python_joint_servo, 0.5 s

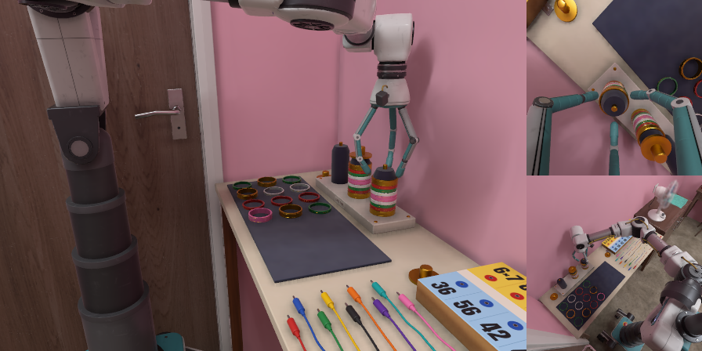R joints 83 29 -95 86 84 -81 -49, 646 -120 134, 0 -1 -100, -29 96 -1, 63, tips 0 -38 199, 33 19 199, -33 19 199. Torso joints 427. Base. Camera 170 -869 416, 23 92 -32, 97 -25 -4
arm.servo_j([1.451, 0.500, -1.665, 1.495, 1.461, -1.415, -0.854])
arm.gripper.move(0.063)
arm.move_thumb(0.000, -0.038, 0.199)
arm.move_index(0.033, 0.019, 0.199)
arm.move_middle(-0.033, 0.019, 0.199)
torso.move(0.427)
base.move(0.000, 0.000, 0.000)

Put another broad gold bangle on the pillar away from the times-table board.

arm.servo_j([1.497, 0.422, -1.646, 1.644, 1.487, -1.477, -0.786])
arm.gripper.move(0.062)
arm.move_middle(-0.033, 0.018, 0.199)
